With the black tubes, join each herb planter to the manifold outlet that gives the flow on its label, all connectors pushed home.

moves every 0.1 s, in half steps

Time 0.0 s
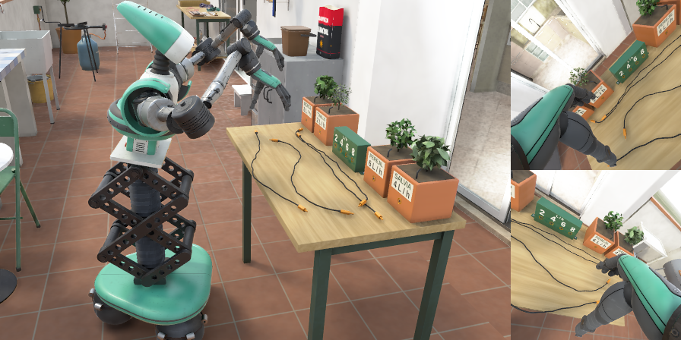C525 R514613627500600500600500502096t515488623i521606624m504606625r487607622l472604602e457601556 L515601724501600500400501498096t515512623i521394624m504394625r487393622l472396602e448596785

hold
Lm500502500
Li498500500m500519499r500511501l500502501
Li496500500m500544485r500542494l502524507
Li495500500m501555462r502563467l506554496
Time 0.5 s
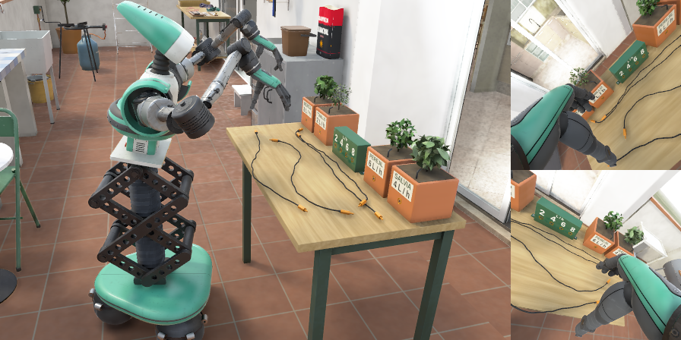C525 R514613627501600500600499502096t515488623i521606624m504606625r487607622l472604602e457601556 L515601724501600500400501498086t515512623i518395624m504428617r487423620l473411608e448596785

Lm502541456r503551448l507561468
Li498500500m502517469r502523457l505539455
Ll501510465
Lm500501494l500499484
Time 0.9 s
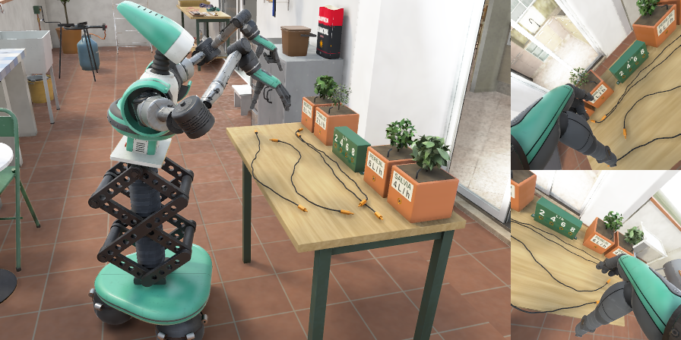C525 R514613627501600500600499502096t515488623i521606624m504606625r487607622l472604602e457601556 L515601724501600500400501498072t515512623i515395624m506456578r490460571l478461564e448596785

L500502500m500500496r500500498
Rm500498500 Lm500500497r500499496l501500497
Ri498500500m500481499r500489501l500498501 Lr500500498
Ri496500500m500456485r500458494l502476507 Lr500500498
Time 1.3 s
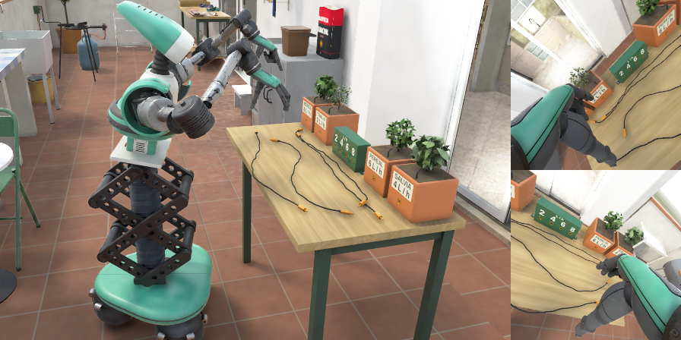C525 R514613627500600500600500502096t515488623i520606624m504594625r487599622l472602603e457601556 L515601724501600500400501498072t515512623i515394624m506456575r490460568l479461560e448596785

Ri495500500m502445462r502437467l506446496 Lr500500498
Rm502459456r503449447l507439468
Ri498500500m502482469r502477457l505461455
Rl501489465
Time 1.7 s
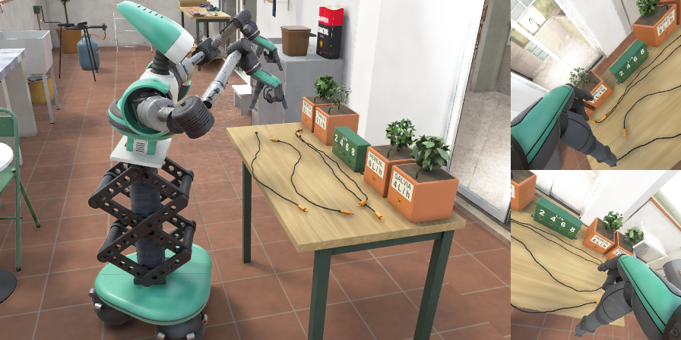C525 R514613627500600500600500502071t515488623i516605624m506544580r490539572l479537570e457601556 L515601724501600500400501498072t515512623i515394624m506456575r490460566l479461560e448596785

Rm500499494l500500486
Rm500500495r500500498l501500496
Rr500500498l501500498 B502503502
Rr500500498l501500498 B507511506
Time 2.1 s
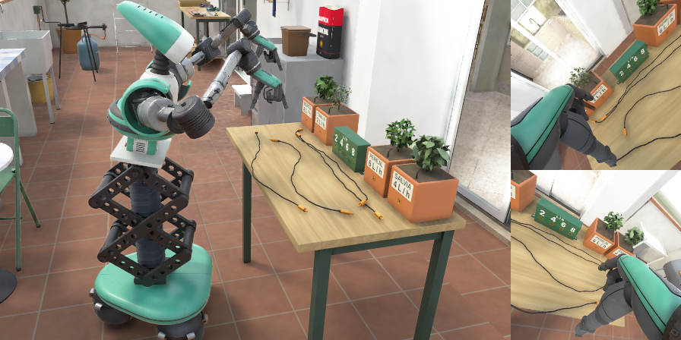C525 R515613628501600500600499503072t515488623i515605624m506543574r490539569l479538562e458601556 L515601724501600500400501498072t515512623i515394624m506456575r490460566l479461560e448596785

Rr500500498 B513522513
Rl500500499 B520533519
Rr500500498 B525542525
Rr500501499l500501499 B529550528
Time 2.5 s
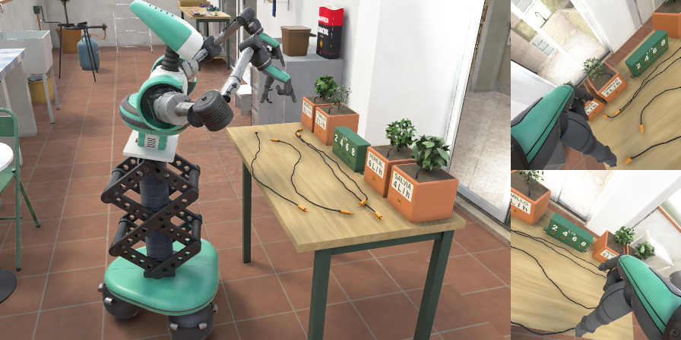C525 R526613650501600500600499509072t515488623i515605624m506543574r490539567l479538561e470601572 L520601747501600500400501492072t515512623i515394624m506456575r490460566l479461560e450596800

R501502504r500501499 B532554531
B533556533
B533556533
B531555531
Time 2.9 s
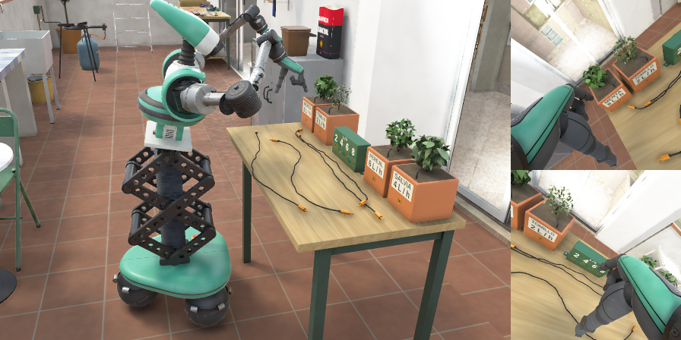C525 R540613687500600500598500518072t515488623i515605624m506543574r490540567l479539560e492601603 L525601783501600500402501482072t515512623i515394624m506456575r490460566l479461560e450596828

B529550529
B525543525
L496498495 B520533520
B514523514
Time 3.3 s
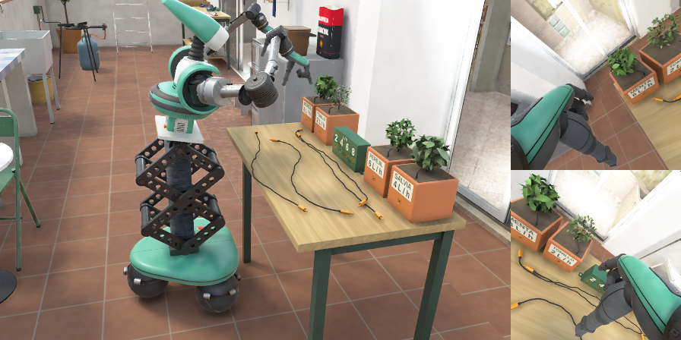C525 R548613715500600499597500525072t515488623i515605624m506543574r490540567l479539560e507601629 L526601809501600500403501476072t515512623i515394624m506456575r490460566l479461560e448596851

B508512508
hold
hold
hold
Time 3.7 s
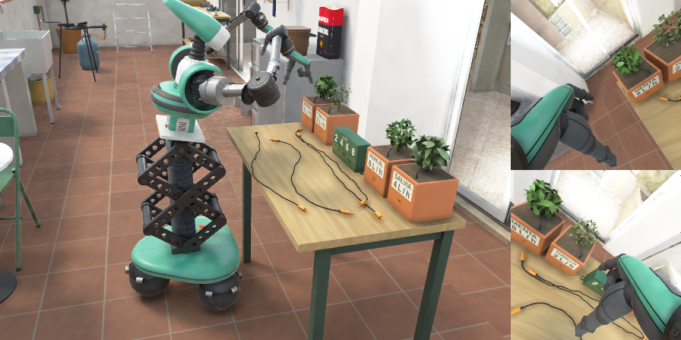C525 R548613716501600500597499526072t515488623i515605624m506543574r490540567l479539560e509601634 L526601811501600500403501475072t515512623i515394624m506456575r490460566l479461560e447596855

hold
hold
Rt500503501i500497501 Lt500497501i500503501
Rt500509502i500492502 Lt500491502i500508502
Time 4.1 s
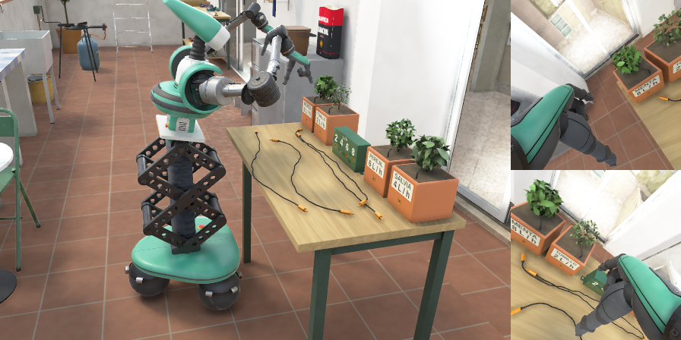C525 R548613717500600500597500526069t515489623i515604624m506543574r490540567l479539560e509601634 L526601811501600500403501475070t515511623i515396624m506456575r490460566l479461560e447596855

Rt500511501i500489501 Lt500489501i500511501
Rt500511500i500487499 Lt500489500i500513499
Rt500509498i500489494 Lt500491498i500511494
Rt500509492i500488486 Lt500491492i500512486
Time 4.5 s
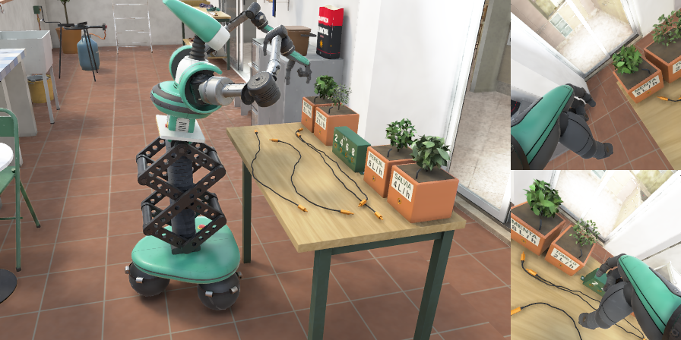C525 R548613717500600500597500526046t515504624i516586622m506543574r490540567l479539560e509601634 L526601811501600500403501475047t515496624i516414622m506456575r490460566l479461560e447596855

Rt500512485i500489484 Lt500488485i500511484
Rt501510485i501490489 Lt501490485i501510489
Rt501510489i501490495 Lt501490489i501510495
Rt501512495i501490499 Lt501488495i501510499
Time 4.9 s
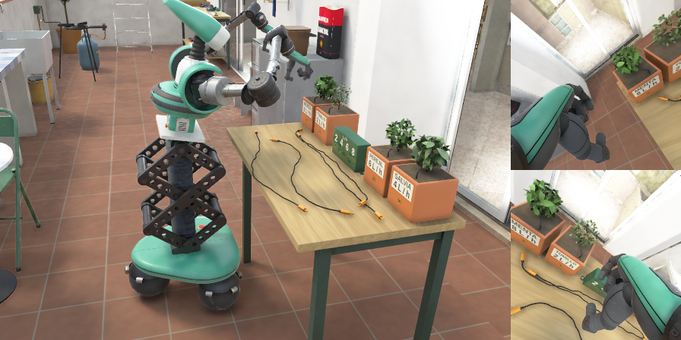C525 R548613717500600500597500526025t517517607i517572608m506543574r490540567l479539560e509601634 L526601811501600500403501475026t517483607i517428608m506456575r490460566l479461560e447596855

Ri501495500 Li501505500
Rt500504499i500496500 Lt500496499i500504500
hold
Rt500499500i500498500 Lt500501500i500502500
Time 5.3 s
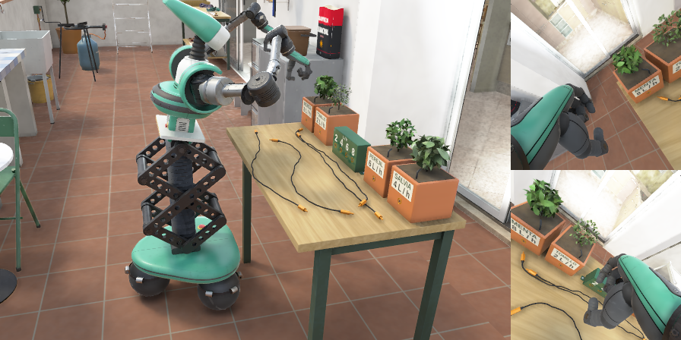C525 R548613717500600500597500526016t517524606i517567608m506543574r490540567l479539560e509601634 L526601811501600500403501475017t517476606i517433608m506456575r490460566l479461560e447596855

Rt500502500 Lt500498500
Rt501503500i500499500 Lt500497500i500501500
Rt501500500 Lt501500500
Rt500503499i501495498m500500499r500500498l500500499 Lt501497499i501505498m500500498r500500499l500500499
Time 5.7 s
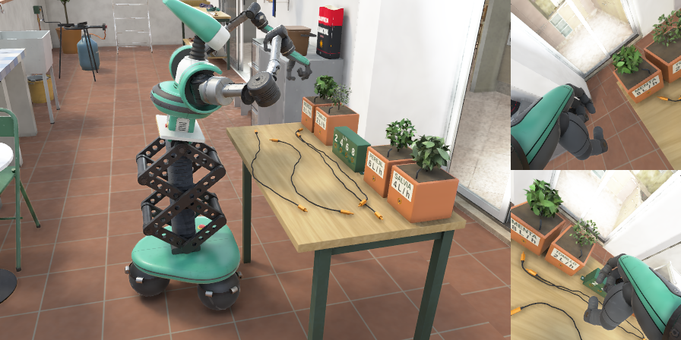C525 R548613717500600500597500526014t517526606i517566608m506543574r490540567l479539560e509601634 L526601811501600500403501475015t517474606i517434608m506456575r490460566l479461560e447596855

Rt500502500i500499500m500500501r500500499l500500499 Lt500498500i500501500m500500499r500499500l500500499
Rt500504500i501497499m500501500 Lt500496499i501503499r500500499
Rt500500501i499502501m500500501r500500501l500500501 Lt500500501i500498501m500500501r500500501l500500501
Lt500500501
R501504504500502500500t500499500
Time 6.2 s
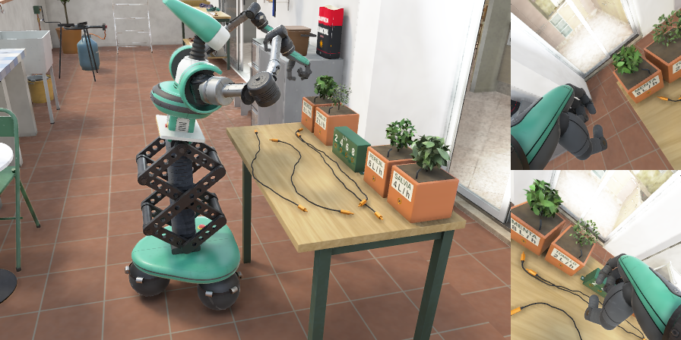C525 R548613717500600500597500526011t517528606i517565608m506543574r490540566l478539560e509601634 L526601811501600500403501475011t517472606i518435608m506456574r490460566l478461560e447596855

R501520516502508499500i500501500
R505538534504516499500
R507558554506526500500
R510572568508532499500
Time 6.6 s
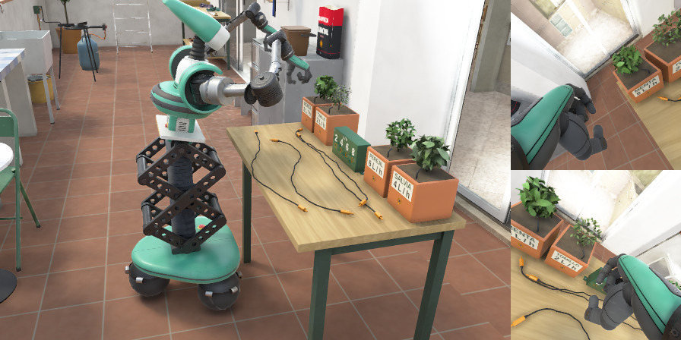C525 R549620724501600503599499515012t517528606i517566608m506543574r490540566l478539560e513602639 L526601811501600500403501475012t517472607i518434608m506456574r490460567l478461560e447596855

R511580577508536497500
R511582577508538497500
R511584578509538497500
R511584578509538497500
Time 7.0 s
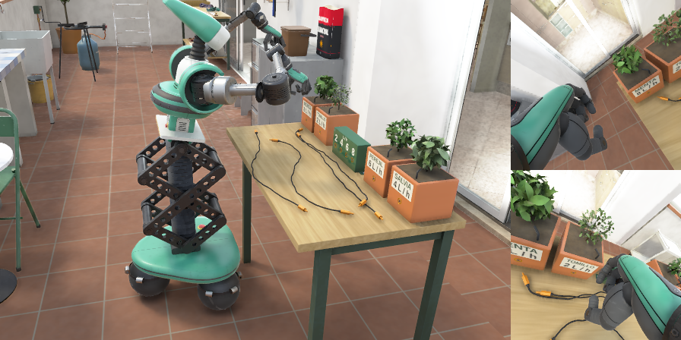C525 R552637740503600508599498488012t517528606i517566608m506543574r490540566l478539560e522606655 L526601811501600500403501475012t517472607i518434608m506456574r490460567l478461560e447596855

R509584579509536497500
R509582579510538499500
R509584579510538499500e513518597
R511584577509536497500e505512599
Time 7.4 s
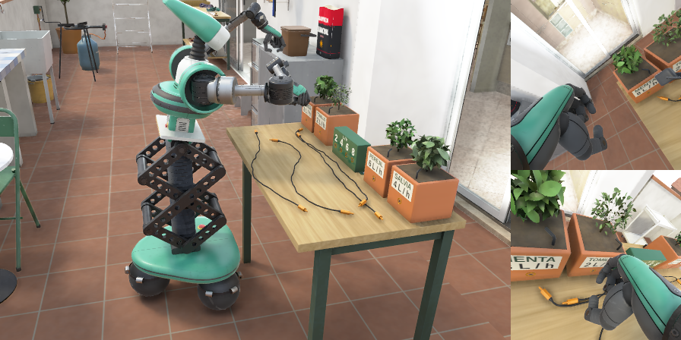C525 R554655757507599513592499461012t517528606i517566608m506543574r490540566l478539560e527612675 L526601811501600500403501475012t517472607i518434608m506456574r490460567l478461560e447596855

R511582570509534497500
R507584559508528497500
R504580539506520498500
R503572522504510499500
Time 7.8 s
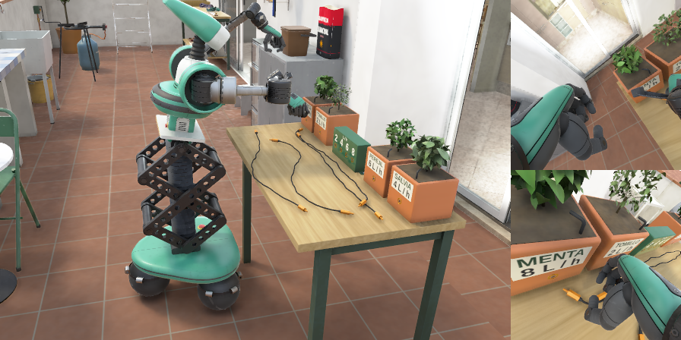C525 R556672770512598516582499443012t517528606i517566608m506543574r490540566l478539560e526619691 L526601811501600500403501475012t517472607i518434608m506456574r490460567l478461560e447596855

R501558508502504499500
R499544503
R499524498
R500508500
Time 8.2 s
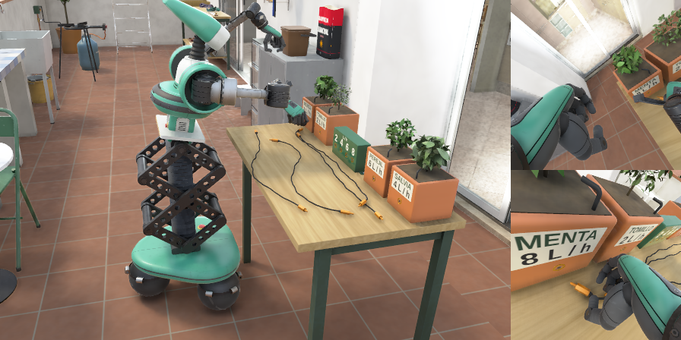C525 R556681771512598516581500442012t517528606i517566608m506543574r490540566l478539560e525623693 L526601811501600500403501475012t517472607i518434608m506456574r490460567l478461560e447596855

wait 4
R499502498 L499502498
hold
R499502498
hold
hold
hold
R499504498500502500500
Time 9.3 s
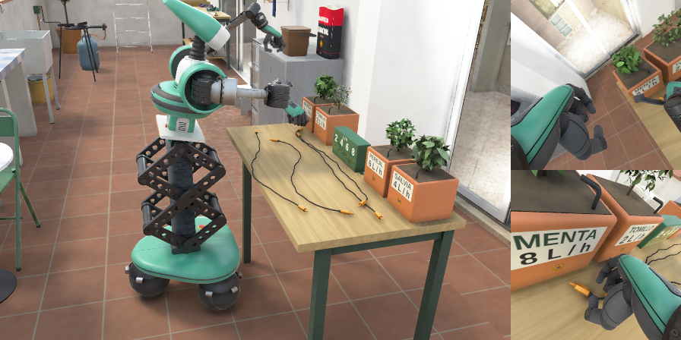C525 R556681771512598516581500442012t517528606i517566608m506543574r490540566l478539560e525623693 L526601811501600500403501475012t517472607i518434608m506456574r490460567l478461560e447596855

R499508498500504500500
R497510499500506500500
R497512499502506499500
R497512499
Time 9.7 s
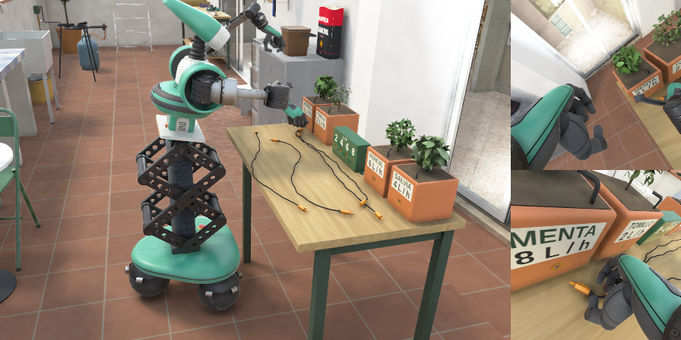C525 R556683770513598517579500439012t517528606i517566608m506543574r490540566l478539560e525624694 L526601811501600500403501475012t517472607i518434608m506456574r490460567l478461560e447596855

R500514500501502502500
R500512500
R500512500
R500512500
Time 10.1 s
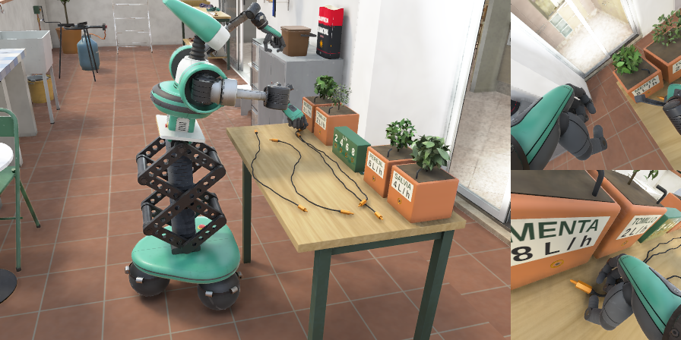C525 R556686770512598517579501438012t517528606i517566608m506543574r490540566l478539560e525625694 L526601811501600500403501475012t517472607i518434608m506456574r490460567l478461560e447596855

R500514500
R498512501
R497512499
R499512498
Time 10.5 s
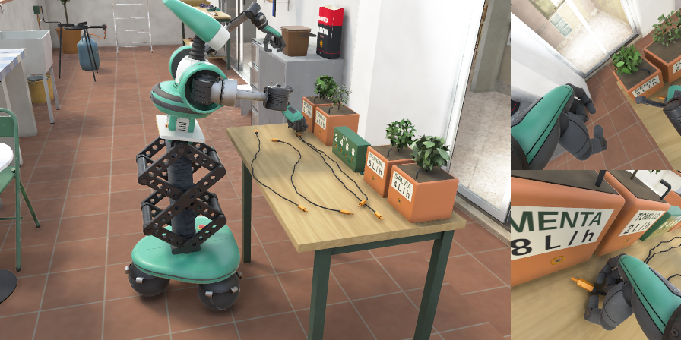C525 R556688770512598516579501438012t517528606i517566608m506543574r490540566l478539560e524626694 L526601811501600500403501475012t517472607i518434608m506456574r490460567l478461560e447596855

R500514500
R500512500
R500512500
R500512500
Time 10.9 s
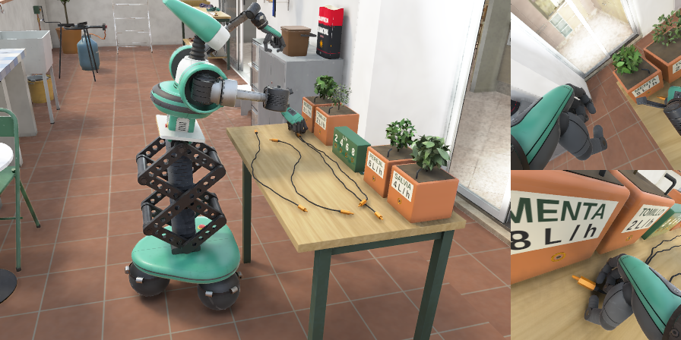C525 R556690770512598517579501438012t517528606i517566608m506543574r490540566l478539560e524627694 L526601811501600500403501475012t517472607i518434608m506456574r490460567l478461560e447596855

R500514500
R499500498
hold
hold
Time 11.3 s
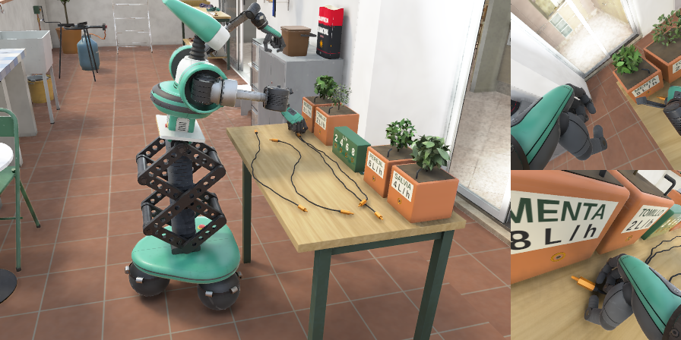C525 R556690770512598516579500438012t517528606i517566608m506543574r490540566l478539560e524627695 L526601811501600500403501475012t517472607i518434608m506456574r490460567l478461560e447596855

R500502500
hold
hold
Rr500501499
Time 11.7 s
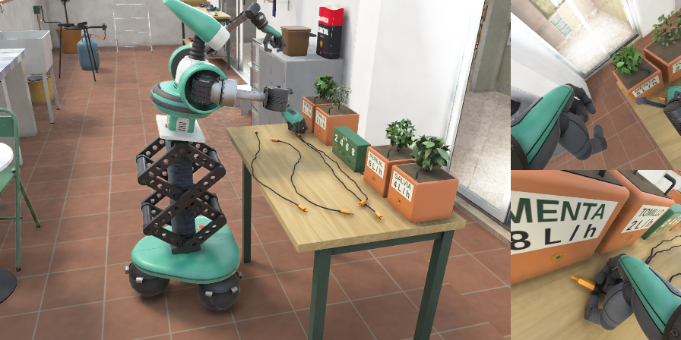C525 R556690770512598517579501438012t517528606i517566608m506543574r490540566l478539560e524627694 L526601811501600500403501475012t517472607i518434608m506456574r490460567l478461560e447596855

hold
R499502498t500505500i500495500
R499504498
Ri500495500r500500501
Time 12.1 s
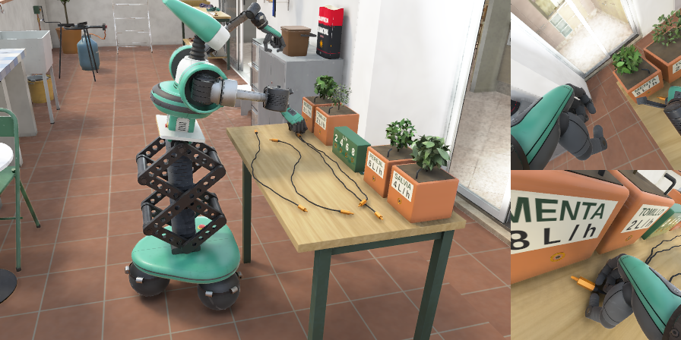C525 R556690770512598517579501438006t517532606i518563608m506543574r490541566l478539560e524627694 L526601811501600500403501475012t517472607i518434608m506456574r490460567l478461560e447596855

R500504500i501495500
Rt500501500i500495500
Rt500502500i500495500
Rt500503500i500495500
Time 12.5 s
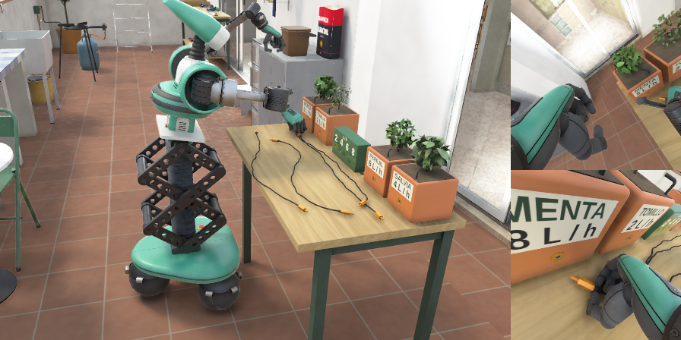C525 R556690770512598516579501438001t517534606i518557608m506543574r490541566l478539560e524627694 L526601811501600500403501475012t517472607i518434608m506456574r490460567l478461560e447596855

Rt501503500i501495500
Rt501503500i501495500
Rt501502498i501496498r500500499l501500499
Rt501512493i502488492m500500498r500500497l501500497
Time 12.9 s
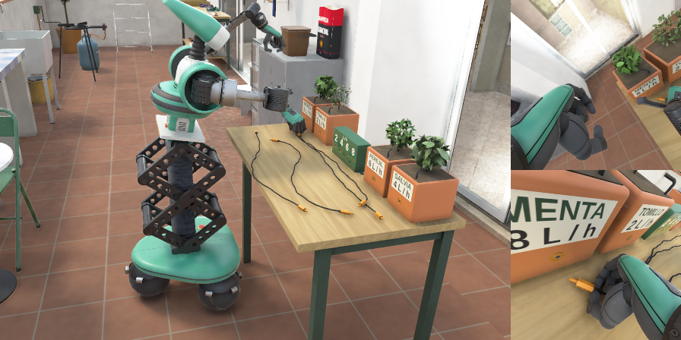C525 R556690770512598516579501438000t518535606i519554608m506543574r490541566l479539560e524627694 L526601811501600500403501475012t517472607i518434608m506456574r490460567l478461560e447596855

Rt502521486i504481485m500500497
Ri504481486m500500497r500500497l501500497
Rt502515491i503485490m500500497r500500497l501500497
Rt502515492m500500497
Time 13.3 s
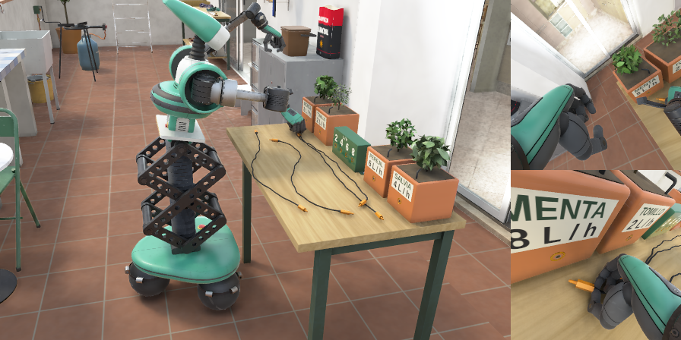C525 R556690770512598516579501438000t517537605i519553607m506543570r490540562l479539556e524627694 L526601811501600500403501475012t517472607i518434608m506456574r490460567l478461560e447596855

R498490501502502499500m500500497r500500497l500500498
R500470500503504501500t502514493i503486492m500500497r500500497l500500498
R496450501506508504500t501510495i502490494m500500497l500500498
R489438504511514509500i502489494m500500497r500501497l500501498
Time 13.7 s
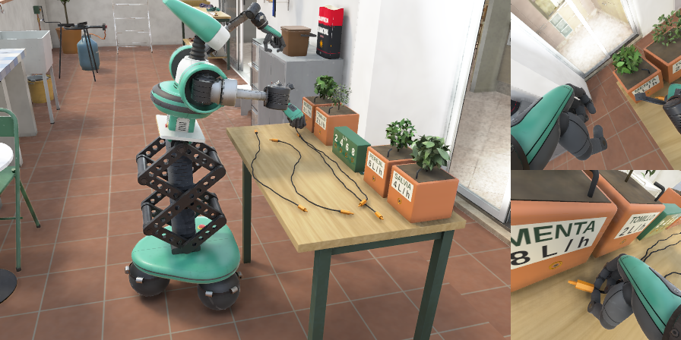C525 R555683770511598519576504435000t517537606i519553608m506543566r490540559l479539553e525625694 L526601811501600500403501475012t517472607i518434608m506456574r490460567l478461560e447596855

R478446505515522512500m500500497l500501498
R472468505518526515500t502511495
R466488505520526515500t502512494i502488492m500501498r500501499l500501499e502496493
R466494505520528515500t502511495i501489493e503488495
